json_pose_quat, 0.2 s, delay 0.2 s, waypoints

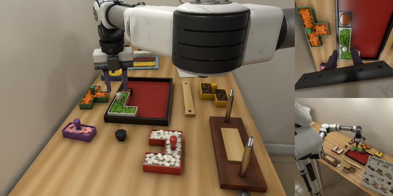R 788 17 85, 1 -2 -100, -89 -45 -1, 40. Base. Camera 469 554 407, 33 -80 -51, -93 -36 -4
{"arm": {"position": [0.788, 0.017, 0.085], "rotation": [0.003, 0.851, -0.524, 0.010], "gripper": 0.040}, "base": [0.000, 0.000, 0.000]}

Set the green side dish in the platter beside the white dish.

{"arm": {"position": [0.832, 0.006, 0.104], "rotation": [0.026, 0.927, -0.368, 0.073]}}
